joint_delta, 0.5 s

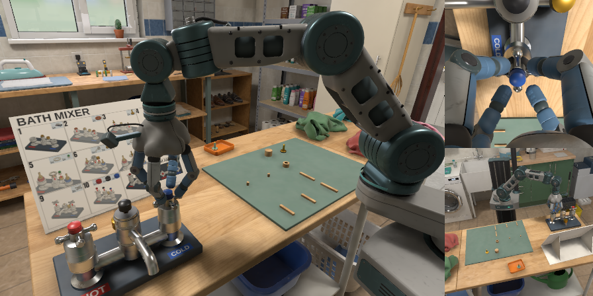R joints -25 -43 36 67 2 77 99, 387 507 162, 1 0 -100, 85 -53 1, 36, tips 0 -28 158, 27 0 157, 0 27 158, -27 0 157. Torso joints 572. Base. Camera -105 592 478, 84 -36 -41, -39 -92 2

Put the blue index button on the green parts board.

R503497502507496489504490t500505500i496500500m500495500r504500500 B500500500
